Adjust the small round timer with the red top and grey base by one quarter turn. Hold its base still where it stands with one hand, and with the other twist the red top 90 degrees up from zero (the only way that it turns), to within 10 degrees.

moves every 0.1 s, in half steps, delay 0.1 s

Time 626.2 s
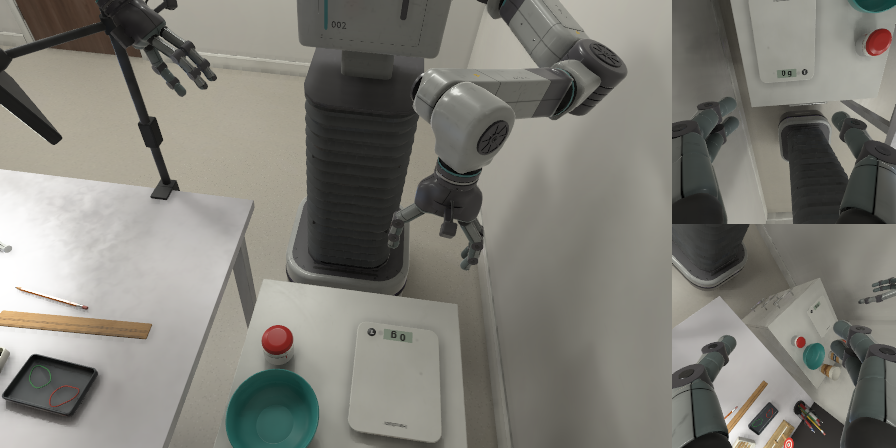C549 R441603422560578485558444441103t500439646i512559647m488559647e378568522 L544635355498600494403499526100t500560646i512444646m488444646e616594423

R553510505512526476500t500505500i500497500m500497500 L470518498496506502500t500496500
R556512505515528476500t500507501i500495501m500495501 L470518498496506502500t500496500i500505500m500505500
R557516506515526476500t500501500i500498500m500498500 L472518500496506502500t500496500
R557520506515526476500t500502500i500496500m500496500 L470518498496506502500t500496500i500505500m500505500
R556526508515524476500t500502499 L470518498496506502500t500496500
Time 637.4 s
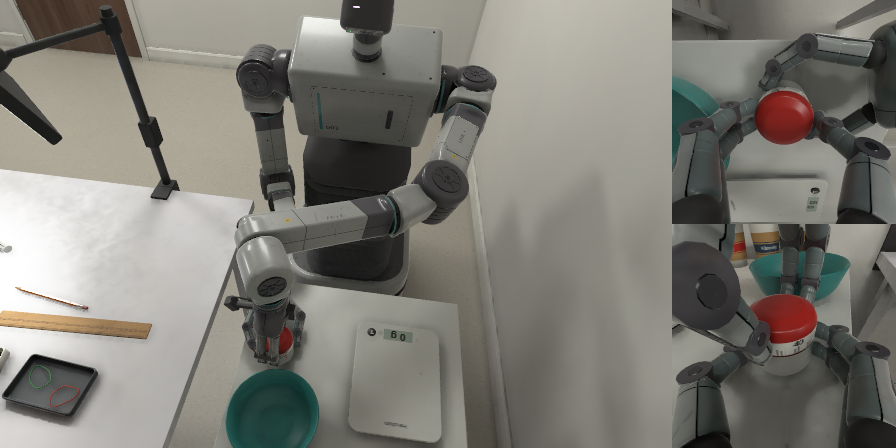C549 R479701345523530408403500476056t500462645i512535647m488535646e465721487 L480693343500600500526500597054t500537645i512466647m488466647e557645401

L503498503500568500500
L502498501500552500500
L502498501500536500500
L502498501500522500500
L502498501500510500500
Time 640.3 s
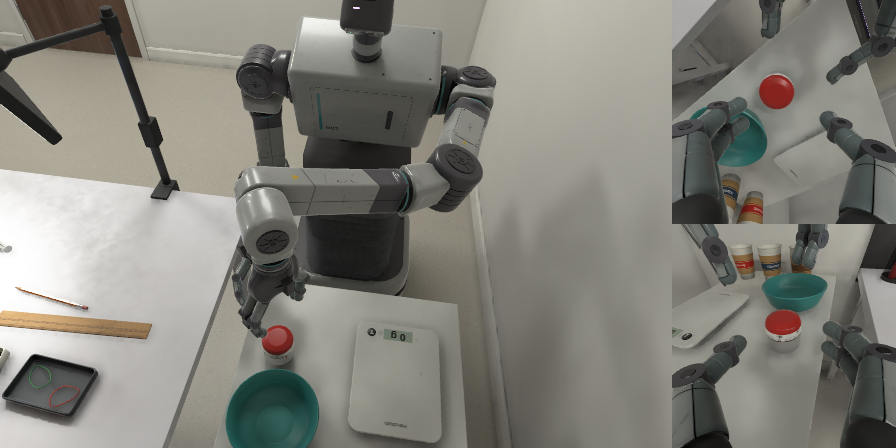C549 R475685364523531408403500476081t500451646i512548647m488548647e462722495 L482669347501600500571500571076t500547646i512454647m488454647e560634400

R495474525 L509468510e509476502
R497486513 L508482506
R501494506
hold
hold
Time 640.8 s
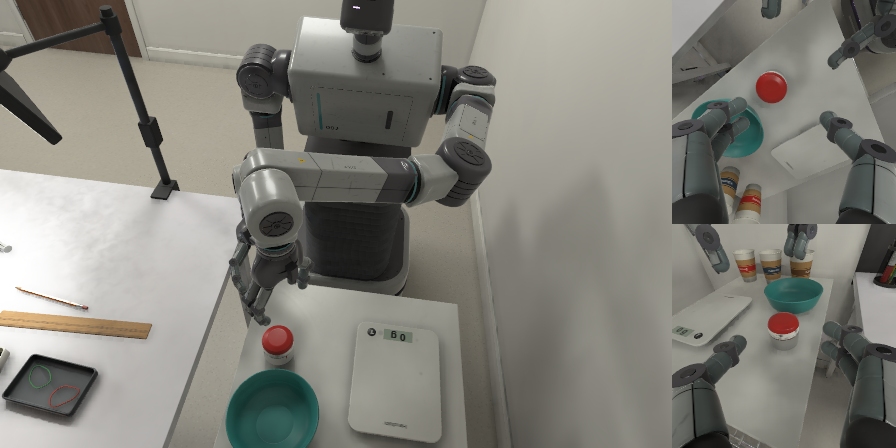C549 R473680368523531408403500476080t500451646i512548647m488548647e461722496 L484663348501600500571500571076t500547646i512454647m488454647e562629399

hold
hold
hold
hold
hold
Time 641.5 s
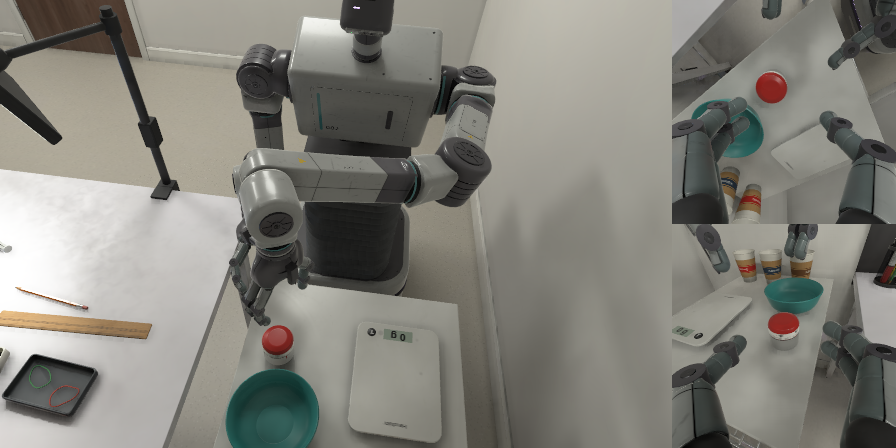C549 R473680368523531408403500476080t500451646i512548647m488548647e461722496 L484663348501600500571499571076t500547646i512454647m488454647e562629399

hold
hold
hold
hold
hold
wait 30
done
